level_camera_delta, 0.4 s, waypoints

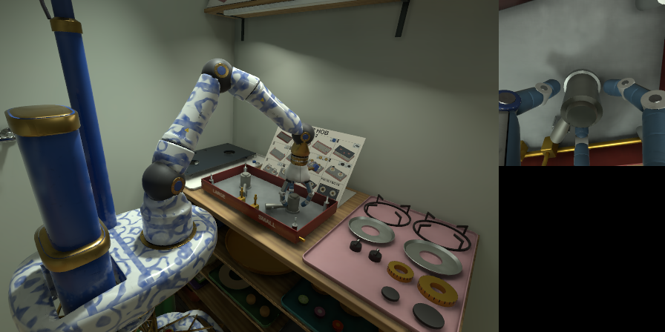R 182 466 809, -2 100 0, 5 0 -100, 58, tips 0 -37 147, 32 18 146, -32 18 147. Base. Camera 527, 2 38 92, 100 -4 0

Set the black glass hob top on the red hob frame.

R495470502500497500508t500494500i505503501m494504500
